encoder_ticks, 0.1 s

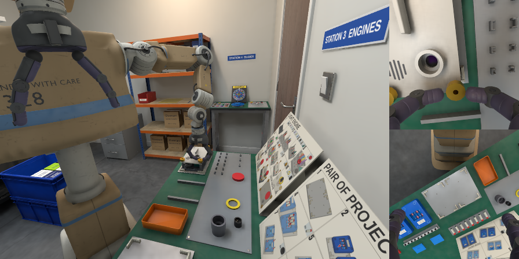R joints 133 -10 -91 86 -83 43 99, 284 10 1228, 0 0 -100, 0 100 0, 126, tips 0 -74 146, 0 74 147. L joints 33 94 -96 124 -30 -28 -48, 100 468 848, 0 0 -100, 88 47 0, 25, tips 0 22 130, 0 -20 130. Torso joints 609. Base. Camera 674 -28 1287, -72 60 -34, 66 75 -7
3563,1931,1015,3026,1099,2533,3169,126,0,-74,146,0,74,147,2421,3115,951,3462,1712,1733,1501,25,0,22,130,0,-20,130,609,0,0,2048

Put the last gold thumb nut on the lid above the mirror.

3563,1930,1015,3025,1099,2534,3168,126,0,-74,146,0,74,147,2417,3117,962,3464,1701,1737,1807,28,0,22,130,0,-22,130,609,0,0,2048
